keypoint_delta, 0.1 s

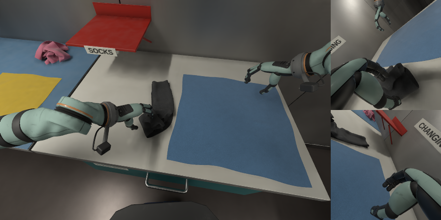R 311 333 347, -6 100 7, -59 -9 80, 46, tips 13 10 104, 18 68 105, 4 69 105. L -70 393 237, 22 96 16, -77 27 -58, 45, tips 13 -10 104, 18 -68 105, 3 -68 105. Base. Head -3 42. Camera 1287, 1 81 59, 100 -1 0

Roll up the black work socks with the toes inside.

R500500500502500496497499504t500500500i500500500m500500500 L503513507502501499513496496t500500500 B500500500 E500500
